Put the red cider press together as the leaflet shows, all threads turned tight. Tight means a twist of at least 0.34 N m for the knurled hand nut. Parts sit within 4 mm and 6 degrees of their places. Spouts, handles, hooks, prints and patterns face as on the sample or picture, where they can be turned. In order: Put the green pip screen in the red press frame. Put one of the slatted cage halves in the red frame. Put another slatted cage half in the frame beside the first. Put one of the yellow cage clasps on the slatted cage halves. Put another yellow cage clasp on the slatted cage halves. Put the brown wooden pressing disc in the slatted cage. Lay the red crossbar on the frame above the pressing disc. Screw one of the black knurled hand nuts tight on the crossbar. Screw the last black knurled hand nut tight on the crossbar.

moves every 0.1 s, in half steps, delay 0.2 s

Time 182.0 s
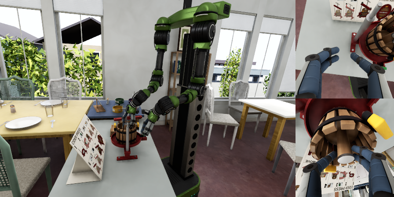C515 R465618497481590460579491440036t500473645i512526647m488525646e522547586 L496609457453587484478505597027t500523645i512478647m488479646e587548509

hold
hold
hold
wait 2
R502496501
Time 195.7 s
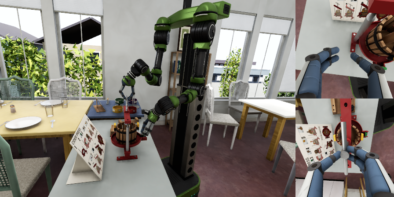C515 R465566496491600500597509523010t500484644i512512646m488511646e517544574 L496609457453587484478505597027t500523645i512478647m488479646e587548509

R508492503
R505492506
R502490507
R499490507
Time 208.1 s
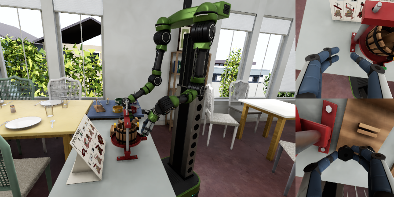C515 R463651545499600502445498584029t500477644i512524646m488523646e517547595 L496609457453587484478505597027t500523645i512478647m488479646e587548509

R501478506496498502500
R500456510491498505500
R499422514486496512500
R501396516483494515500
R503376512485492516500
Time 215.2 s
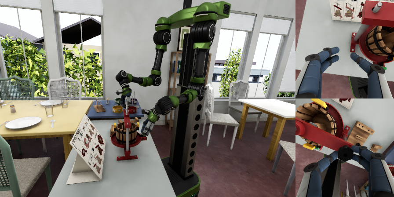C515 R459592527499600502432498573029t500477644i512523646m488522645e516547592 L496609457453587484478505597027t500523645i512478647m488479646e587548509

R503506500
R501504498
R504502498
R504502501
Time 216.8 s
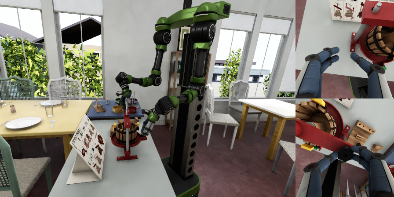C515 R459595528499600502433498574029t500477644i512523646m488523645e516547592 L496609457453587484478506597027t500523645i512478647m488479646e587548509

R500506500500570500500
R500506500500578500500
R500506500500578500500
R500506500498570499500
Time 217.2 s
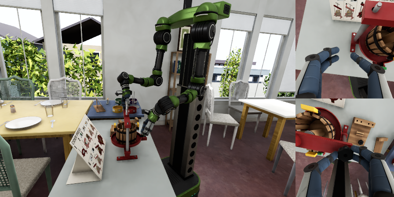C515 R459595528499600502455498589029t500477644i512523646m488523645e519547594 L496609457453587484478505597027t500523645i512478647m488479646e587548509

R502500501497550500500
R502494501
R502494501
R502494501500506500500
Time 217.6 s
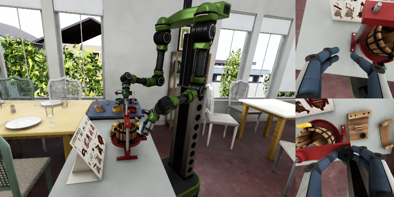C515 R459595528500600502488498599029t500477644i512523646m488522645e523548597 L496609457453587484478505597027t500523645i512478647m488479646e587548509

hold
hold
hold
hold
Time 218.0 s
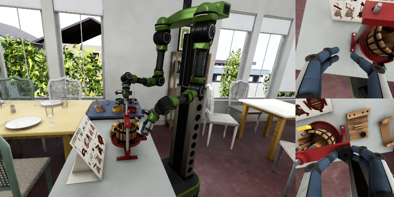C515 R459594528500600502492498600029t500477644i512523646m488522645e524548598 L496609457453587484478505597027t500523645i512478647m488479646e587548509

Rt500516495i500486496m500486496
R502496504t500501500i500499500m500499500
R502496507t500499500i500501500m500501500
R500496510t500498500i500503500m500503500
R493498515t500497500i500504500m500504500
R484498521t500493500i500509500m500508500
R471500528t500491499i500510500m500510500
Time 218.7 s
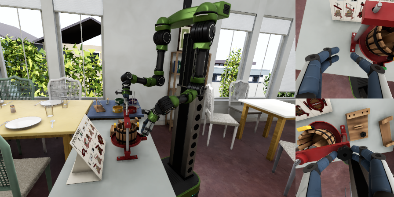C515 R459594528500600502492498600035t500472645i512525646m488525646e525548598 L496609457453587484478505597027t500523645i512478647m488479646e587548509

R462500536t500492499
R467500545t500495500m500505501
R480500552
R501500554m500502501
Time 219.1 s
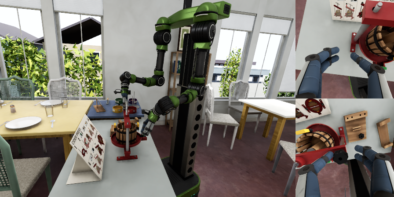C515 R454594532500600502492499600056t500460645i512534646m488534646e523548598 L496609457453587484478505597027t500523645i512478647m488479646e587548509

R520500553t500504500
R540502543t500506500
R558502530t500507500
R571502510t500507500
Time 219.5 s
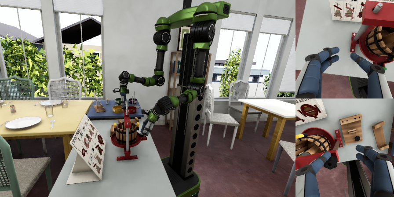C515 R452594539499600501493499600062t500456645i512535646m488536647e525548599 L496609457453587485478505597027t500523645i512478647m488479646e587548509

R570502488
R553502468t500495501
R535502451t500493501
R511502443t500492501
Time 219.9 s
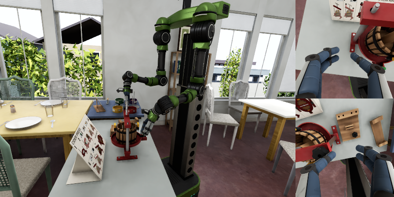C515 R461594543500600501493499600049t500470645i512535646m488536647e533548604 L497608458453587484478506597027t500523645i512478647m488479646e587548509

R490502441500498500500t500491501
R470502451t500492501
R451500465t500493501
R446500488t500497500
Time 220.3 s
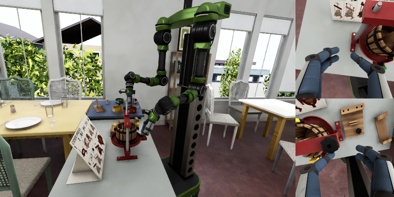C515 R464594535501600502492498600054t500465645i512535646m488536647e531548603 L497609457453587484478505597027t500523645i512478647m488479646e587548509

R447498510t500501500
R458498531t500504500
R471498544t500504500
R492500552t500504500
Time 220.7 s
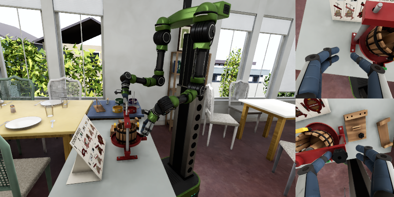C515 R456594532500600502492498600060t500459646i512535646m488536647e524548598 L496609457453587484478505597027t500523645i512478647m488479646e587548509

R511500554t500506499
R532500547t500507499
R550500536
R565500520t500505499
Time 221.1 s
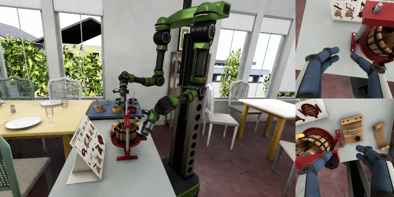C515 R452594539499600501493499600058t500460646i512535646m488536647e526548600 L496609457453587485478505597027t500523645i512478647m488479646e587548509

R567500499
R556500477t500496500
R542502459t500494501
R520502448t500492501
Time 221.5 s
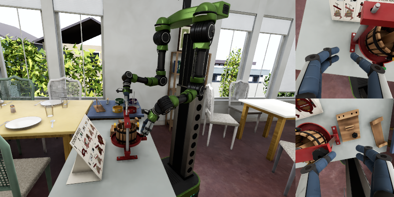C515 R459594543500600501493499600049t500470644i512535646m488536647e532548603 L496608458453587484478506597027t500523645i512478647m488479646e587548509

R503502441t500491501
R479500446t500490501
R460500457t500492501
R447500477t500495501
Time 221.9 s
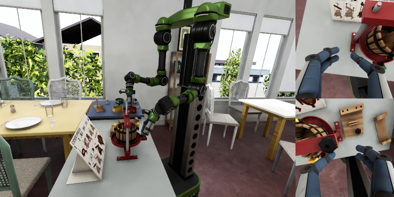C515 R464595536501600502491498600051t500467645i512535646m488536647e532548604 L497609457453587484478506597027t500523645i512478647m488479646e587548509

R444500497
R451498520t500502500
R462498539t500504500
R482498552
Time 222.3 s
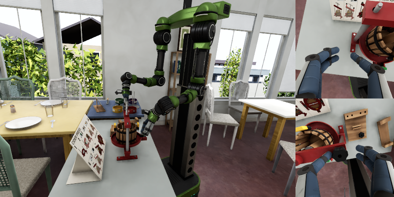C515 R457595531500600502491498600060t500459646i512535646m488536647e525548599 L496609457453587484478505597027t500523645i512478647m488479646e587548509

R501500554t500504500
R524500551t500506499
R542500543
R558500527t500506499
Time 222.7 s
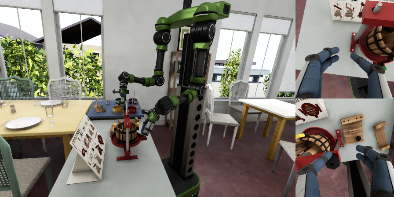C515 R452595537500600501492499600060t500458646i512535646m488536647e524548599 L496609457453587484478505597027t500523645i512478647m488479646e587548509

R569500508
R562500485
R550502468t500495501
R532502452t500493501
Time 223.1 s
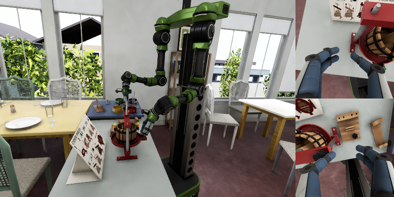C515 R458595543500600501493499600049t500470644i512535646m488536647e531548603 L496609458453587484478506597027t500523645i512478647m488479646e587548509

R513502444t500491501
R489502443t500490501
R470500451t500491501
R452498468t500493501
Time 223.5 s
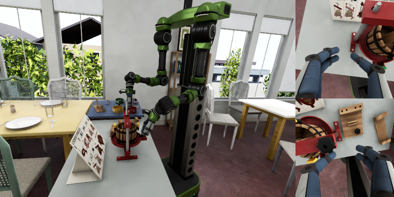C515 R464595537500600502491498600050t500468645i512535646m488536647e532548604 L497609457453587484478506597027t500523645i512478647m488479646e587548509

R444498487
R447498510t500501500
R455498531t500504500
R474498546
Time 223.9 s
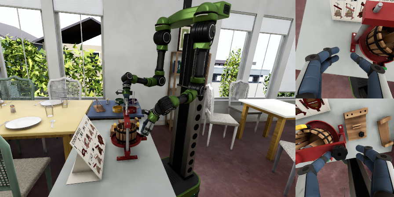C515 R458595531500600502491498600060t500459646i512535646m488536647e525548599 L496609457453587484478505597027t500523645i512478647m488479646e587548509

R491500554
R514500554t500505500
R533502549t500506499
R551502535t500507499
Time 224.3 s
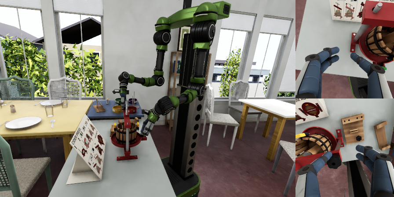C515 R452595536500600501492499600060t500458646i512535646m488536647e524548598 L496609457453587484478505597027t500523645i512478647m488479646e587548509

R564502522
R554500506
Rt500496501
Rt500495501
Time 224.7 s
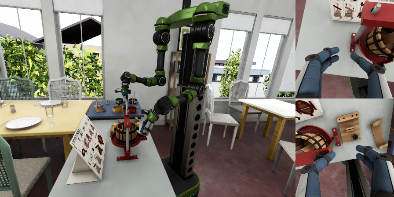C515 R456595543500600501493499600049t500469645i512535646m488536647e530548602 L496609457453587484478506597027t500523645i512478647m488479646e587548509

R504502495t500494501
Rt500492501
Rt500490501
Rt500489501
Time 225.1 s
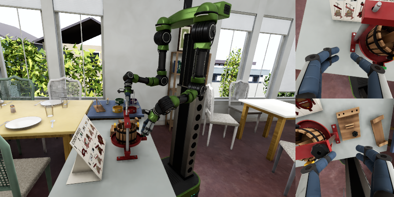C515 R460595543500600501492499600049t500470645i512535646m488536647e532548603 L496609457453587484478505597027t500523645i512478647m488479646e587548509

R508502493t500488501
R514500488t500488501
R522500474t500487501
R527500462t500487501
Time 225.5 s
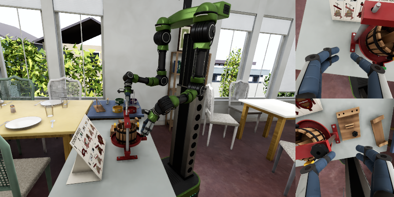C515 R460595543500600501492499600050t500468645i512535646m488536647e532548604 L496609457453587484478506597027t500523645i512478647m488479646e587548509

R519500449t500486501
R504502440t500485501
R484500442t500490500
R467500454
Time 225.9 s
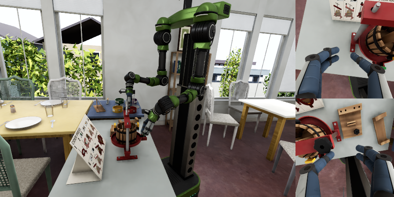C515 R464595539500600501491499600056t500462646i512535646m488536647e533548604 L496608457453587484478506597027t500523645i512478647m488479646e587548509

R455500473t500506500
R449498494t500509500
R452498516t500509500
R459498534
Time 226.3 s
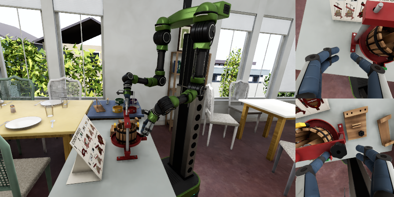C515 R460595531500600502491498600065t500453646i512535646m488536647e527548600 L496609457453587484478505597027t500523645i512478647m488479646e587548509

R474500546
R492500552t500504500
R512500553t500506499
R533500549t500507499
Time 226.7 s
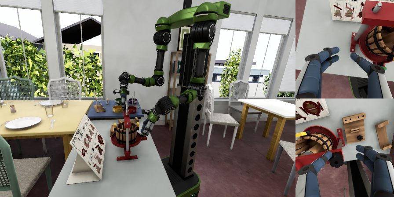C515 R452595535500600501492499600060t500458646i512535646m488536647e524548598 L496609457453587484478505597027t500523645i512478647m488479646e587548509

R550500536t500508499
R565500520
R565500497
R554500479t500496500
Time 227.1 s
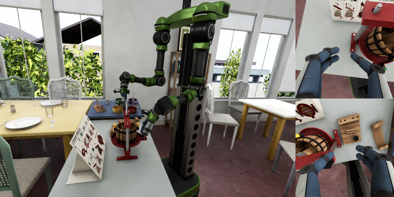C515 R454595542500600501493499600051t500467645i512535646m488536647e528548601 L495609457453587484478506597027t500523645i512478647m488479646e587548509

R539502462t500494501
R527502452t500492501
R523502457t500490501
R519500469500492500500t500490501
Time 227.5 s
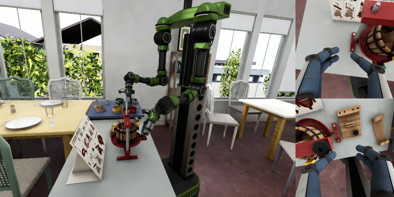C515 R463595541500600502492498600048t500471644i512535646m488536647e533548604 L497608457453587484478506597027t500523645i512478647m488479646e587548509

R504500478500456500500t500492501
R484498478500414500500t500499500
R466498466500382500500t500502500
R459498455498370499500
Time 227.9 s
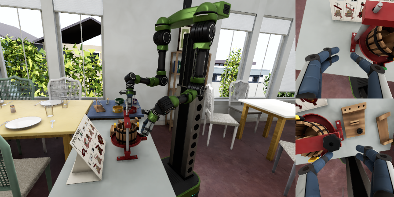C515 R466596535500600502486498599058t500461646i512535646m488536647e531548604 L496609457453587484478505597027t500523645i512478647m488479646e587548509

R467498461498382499500
R483496477498406499500
R496496492498440499500t500501500
R503496500
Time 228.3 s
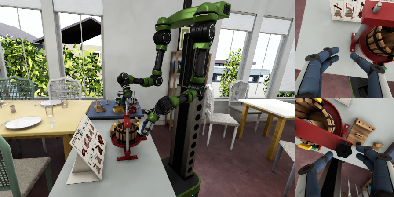C515 R460596529498600502429498570056t500462646i512535646m488536647e517547593 L496609457453587484478506597027t500523645i512478647m488479646e587548509

hold
R502498501500496500500
hold
R500500500
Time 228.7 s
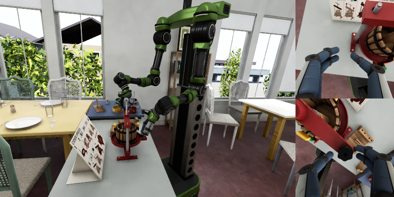C515 R459595528498600501413498549056t500463646i512535646m488536647e513546589 L496609457453587484478505597027t500523645i512478647m488479646e587548509

Rt500504500i500496501m500495500
Rt500505500
Rt500505500i500495501m500495500
Rt500505500i500495500m500494500
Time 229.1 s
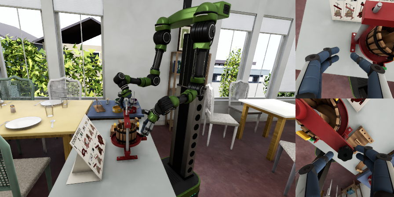C515 R459595528499600501413498549055t500463646i512535646m488536647e512546589 L496609457453587484478505597027t500523645i512478647m488479646e587548509

Rt500505500i500494500m500494500
Rt500505500i500494500m500494500
Rt500505500i500494500m500494500
Rt500505500i500494500m500494500
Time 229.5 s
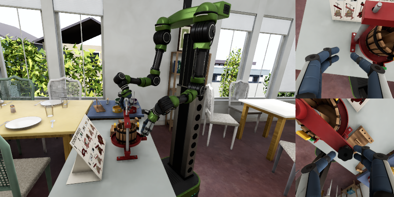C515 R459595528499600501413498549040t500470646i512528647m488528647e513546589 L496609457453587484478505597027t500523645i512478647m488479646e587548509

Rt500505500i500494500m500494500
Rt500501500i500498500m500498500
Rt500513495i500489496m500489496
Rt500526489i500480492m500479492
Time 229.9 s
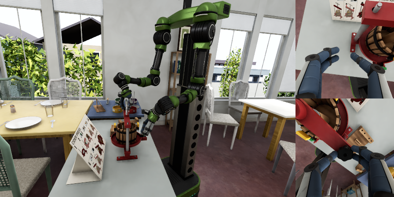C515 R459595528498600501413498549032t500475646i512524647m488524647e512546589 L496609457453587484478505597027t500523645i512478647m488479646e587548509

R502500501500504500500t500534483i500472488m500472488
R502498501500520500500
R502498501500540500500
R502498501500560500500m500472488
R502498501500574500500
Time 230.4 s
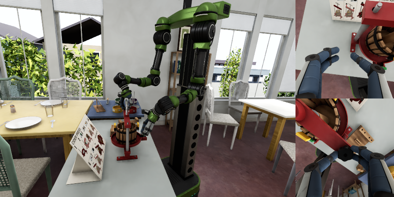C515 R459596528499600501415498553028t500477644i512523646m488523647e513546589 L496609457453587484478505597027t500523645i512478647m488479646e587548509

R502498501500582500500
R502498501500586500500
R502496501497580500500
R502496501497572500500
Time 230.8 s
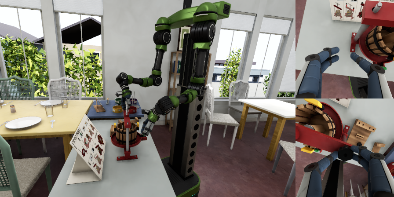C515 R459596528499600502442498582028t500477644i512523646m488523647e517547593 L496609457453587484478505597027t500523645i512478647m488479646e587548509

R502496501497548500500
hold
R503498502500510500500
hold
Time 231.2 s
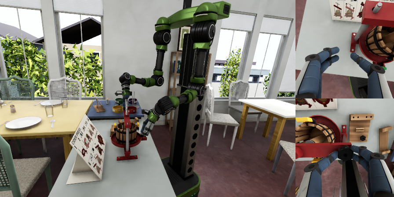C515 R459596528500600502475498597028t500477644i512523646m488523647e522548597 L496609457453587484478505597027t500523645i512478647m488479646e587548509

hold
hold
R503496502499520502500
R502496501499542502500
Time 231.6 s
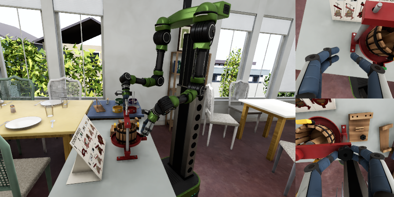C515 R459596528500600502478498597028t500477644i512523646m488523647e523548597 L496609457453587484478505597027t500523645i512478647m488479646e587548509

R502498501500564500500
R502498501500576500500
R503498502500582500500
R503496502499584502500
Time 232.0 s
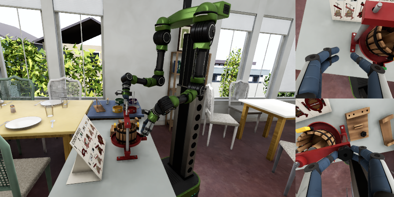C515 R459596528500600502500498600028t500477644i512523646m488523647e525548598 L496609457453587484478505597027t500523645i512478647m488479646e587548509

R503496502499580502500
R503496502499572502500
R503496502499550502500
hold
